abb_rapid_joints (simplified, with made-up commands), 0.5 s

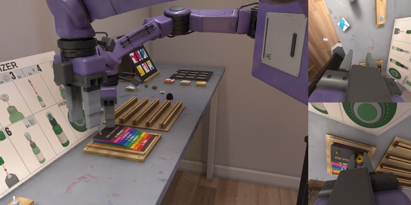R joints 93 24 71 71 -55 -88 70, 594 -128 918, 0 0 -100, 2 -100 0, 24. L joints 119 21 46 63 -22 -93 98, 629 201 1062, 0 0 -100, 69 -72 0, 42. Torso joints 791. Base. Camera 553 752 1273, -11 -94 -32, -99 11 -1
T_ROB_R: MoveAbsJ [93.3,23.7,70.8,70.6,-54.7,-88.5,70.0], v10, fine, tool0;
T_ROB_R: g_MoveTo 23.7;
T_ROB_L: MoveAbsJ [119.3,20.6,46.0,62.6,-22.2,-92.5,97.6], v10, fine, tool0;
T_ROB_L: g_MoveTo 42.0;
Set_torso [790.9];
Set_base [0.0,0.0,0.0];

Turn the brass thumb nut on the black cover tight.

T_ROB_R: MoveAbsJ [100.5,20.8,58.8,71.0,-47.5,-80.2,139.2], v100, fine, tool0;
T_ROB_R: g_MoveTo 10.4;
T_ROB_L: MoveAbsJ [119.3,20.6,46.0,62.6,-22.2,-92.6,97.6], v10, fine, tool0;
